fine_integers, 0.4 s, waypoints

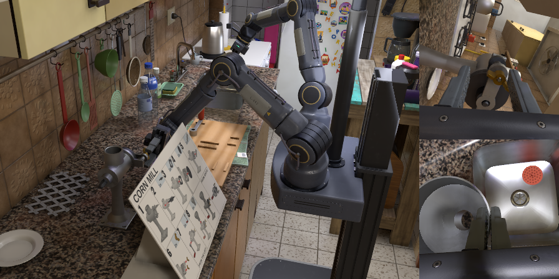R 477 -525 209, 50 7 -86, 1 -100 -8, 4. L 536 332 161, -1 100 0, -23 0 97, 46. Base. Camera 68 1459 853, 21 -86 -46, -97 -25 3
47667,-52540,20885,-29585,96,-7943,422,53560,33185,16076,-2557,20965,21000,4559,0,0,0

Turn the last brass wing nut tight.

47687,-52510,20871,-29558,107,-7941,0,56806,33244,14779,-5141,19329,19255,4580,47,-5,-1
